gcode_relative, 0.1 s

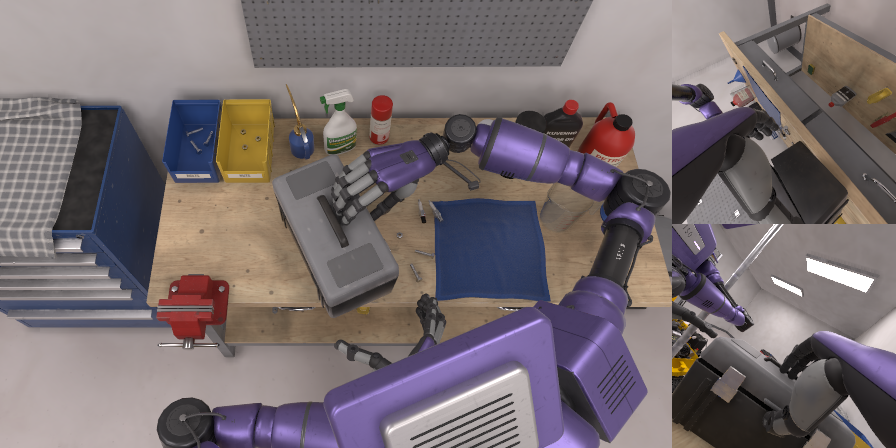R 650 -382 170, 18 63 -76, 21 73 65, 96, tips 27 21 218, 37 142 220, 7 143 219, -22 142 213, -48 145 191. L 416 -218 91, 94 -22 -26, 28 93 23, 168, tips 26 43 201, 36 -207 201, 7 -207 202, -22 -208 195, -49 -203 164. Camera 188 151 1509, 33 -31 -89, -70 -71 -1

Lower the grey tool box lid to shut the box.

T1 G91 G1 X-3.6 Y-10.2 Z0.9 A0.0 B0.0 C0.0 S92.4
T1 M100 (thumb) -0.8 -6.1 1.1
T1 M100 (index) 0.0 4.5 0.8
T1 M100 (middle) 0.0 3.5 1.0
T1 M100 (ring) 0.0 5.9 0.0
T1 M100 (little) 0.0 6.4 0.0
